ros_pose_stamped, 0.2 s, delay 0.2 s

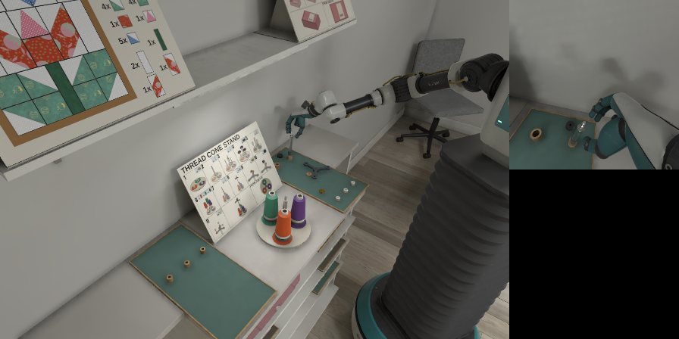R 389 -670 136, 28 8 -96, 27 -96 0, 36, tips 15 21 124, 24 72 125, 7 72 125, -10 40 66, -22 39 59. Base. Camera 1047 504 941, -29 -74 -61, -93 36 1
pose: {position: {x: 0.3894, y: -0.6704, z: 0.1360}, orientation: {x: -0.980, y: -0.133, z: -0.148, w: 0.022}}
gripper: {position: 0.0361}
thumb: {thumb_x: 0.0152, thumb_y: 0.0211, thumb_z: 0.1241}
index: {index_x: 0.0239, index_y: 0.0724, index_z: 0.1252}
middle: {middle_x: 0.0068, middle_y: 0.0721, middle_z: 0.1250}
ring: {ring_x: -0.0099, ring_y: 0.0403, ring_z: 0.0658}
little: {little_x: -0.0215, little_y: 0.0387, little_z: 0.0593}
base: {forward: 0.0000, left: 0.0000, turn_left: 0.000}

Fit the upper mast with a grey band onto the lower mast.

pose: {position: {x: 0.3898, y: -0.6693, z: 0.1097}, orientation: {x: -0.980, y: -0.133, z: -0.147, w: 0.020}}
gripper: {position: 0.0370}
thumb: {thumb_x: 0.0153, thumb_y: 0.0206, thumb_z: 0.1241}
index: {index_x: 0.0238, index_y: 0.0727, index_z: 0.1252}
middle: {middle_x: 0.0069, middle_y: 0.0720, middle_z: 0.1251}
ring: {ring_x: -0.0099, ring_y: 0.0401, ring_z: 0.0662}
little: {little_x: -0.0207, little_y: 0.0387, little_z: 0.0587}
base: {forward: 0.0000, left: -0.0001, turn_left: 0.000}
